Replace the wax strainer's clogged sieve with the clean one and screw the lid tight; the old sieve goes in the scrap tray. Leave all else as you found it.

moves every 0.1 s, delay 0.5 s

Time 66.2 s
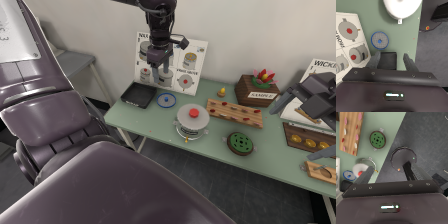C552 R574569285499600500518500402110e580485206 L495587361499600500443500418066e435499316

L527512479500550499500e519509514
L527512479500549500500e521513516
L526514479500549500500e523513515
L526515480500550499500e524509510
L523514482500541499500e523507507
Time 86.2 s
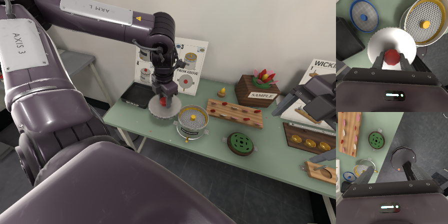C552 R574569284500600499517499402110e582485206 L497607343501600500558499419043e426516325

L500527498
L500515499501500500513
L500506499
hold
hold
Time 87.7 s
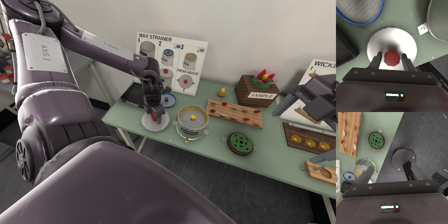C552 R574569284500600499517499402110e582485206 L484641346500600500558501419056e427527331

L511457496500502500500
L524463494500502500500
L536473491
L544483488500502501500
L548488487500503500500
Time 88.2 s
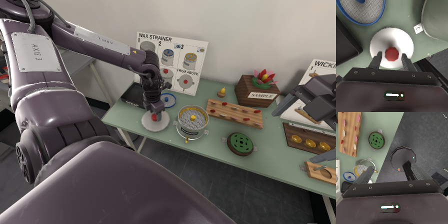C552 R574569284500600499517499402110e582485206 L485633346500600500557500418056e424525329

L548491487
L547493487500502499500e542499509
L545496488e540506510
L541499489500502500500e537510510
L530502492e528509507
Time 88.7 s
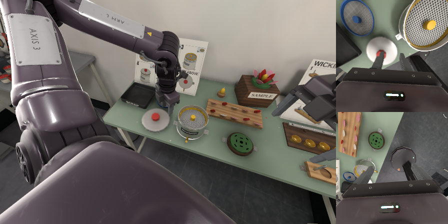C552 R575569284500600499517499402110e582485206 L500618343499600501555501416044e435514329

L518506495
L508504497500500499500
hold
hold
hold
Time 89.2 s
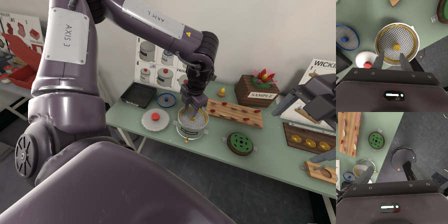C552 R574569284500600499517499402110e581485206 L526615336499600500551501414044e457513333

hold
hold
L499511500
L499521500
L499521500
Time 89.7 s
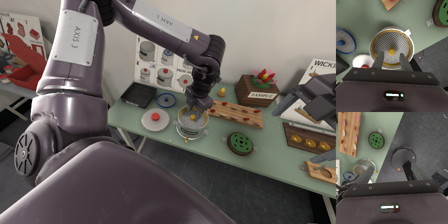C552 R574569284500600499517499402110e581485206 L529617335500600500551500414044e462514334

L500515500
L500508499
hold
hold
L500499499500500500469
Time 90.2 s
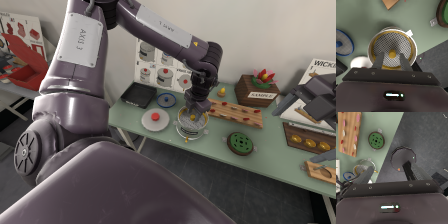C552 R574569284500600499517499402110e581485206 L529621336500600500551500414044e463516335

hold
hold
hold
hold
hold
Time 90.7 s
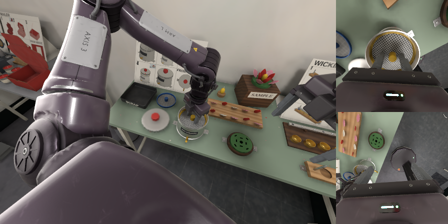C552 R574569284500600499517499402110e581485206 L529626336500600500551500414044e464518336

hold
hold
hold
hold
L499483499
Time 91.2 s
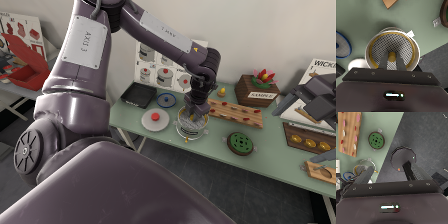C552 R574569284500600499517499402110e581485206 L529626336500600500551500414021e465518336

L497467500
L485461502
L470465506
L457480509
L448496512
L446506512e450518496
L447509511e451522494
L446509511e455516487
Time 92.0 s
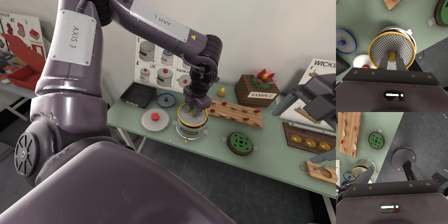C552 R574569284499600499517499402110e581485206 L528617336500600500551500414021e458513333

L447509511e459508481
L451508510e465507480
L454507510e469511481
L455507510e474504479
L455508509e483487476
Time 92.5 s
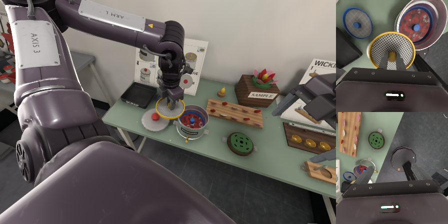C552 R574569284500600499517499402110e581485206 L500612343500600500551500414021e431519329

L454508510e489478475
L451511510e491482477
L451517509e493490484
L458529508e495500495
L469538506e498510506
